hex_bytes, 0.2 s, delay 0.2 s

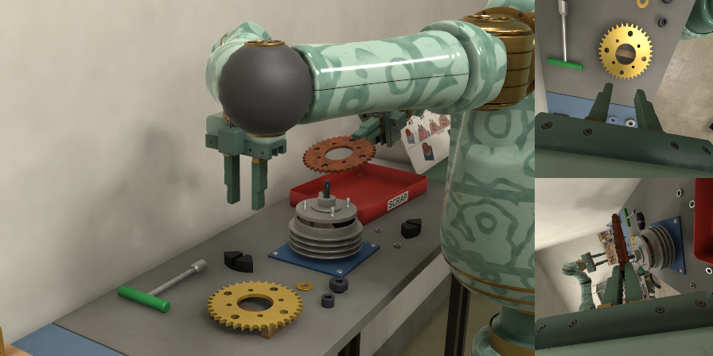R 194 378 1392, -65 25 -72, 18 97 18, 6. L -30 351 953, 0 100 0, 83 0 -56, 34. Base. Camera 1402, 0 32 95, 100 0 0

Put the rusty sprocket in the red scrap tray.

8F59416BB6E38C784BFFF800800800800800800B16800800800
